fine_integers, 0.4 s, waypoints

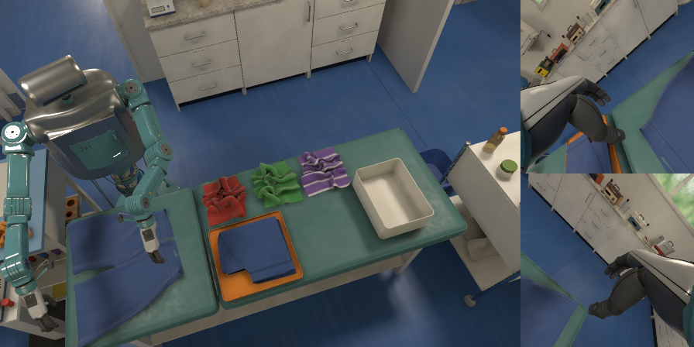R 739 -328 971, 9 -1 -100, 99 -9 9, 68, tips 15 5 124, 21 88 125, 4 88 126. L 687 78 971, 0 1 -100, -100 9 0, 65, tips 15 -7 124, 21 -86 126, 4 -87 125. Base. Camera 1343 295 2253, -51 19 -84, 44 89 -7
73930,-32778,97123,22701,20665,947,6793,1513,532,12423,2118,8800,12543,443,8849,12551,68747,7776,97069,-21152,23175,103,6461,1472,-694,12406,2146,-8650,12583,412,-8660,12527,0,0,0

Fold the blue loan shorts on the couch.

74105,-32756,86412,22752,20734,828,6831,1516,512,12421,2114,8817,12542,447,8866,12553,68851,7718,86454,-21203,23237,209,6467,1468,-655,12435,2182,-8716,12594,411,-8595,12499,4,-14,1
